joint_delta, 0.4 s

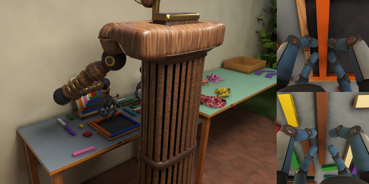R joints 61 88 -128 93 85 -52 -99, 618 -469 841, 0 0 -100, -69 73 0, 48, tips 0 -34 178, 33 0 178, 0 34 179, -34 0 179. L joints 33 54 -103 104 53 -85 120, 536 -11 838, 0 -7 -100, -72 -69 5, 35, tips 0 27 178, 28 0 178, 0 -28 177, -27 1 178. Torso joints 451. Base. Camera -905 949 1715, 70 -62 -36, -66 -75 1

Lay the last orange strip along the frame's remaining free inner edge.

R503478505487482494498500t500500500i499500500m500500500r500500500 L491501492488495498504501t500501500i501500500m500499500r499500500 T501 B500500500
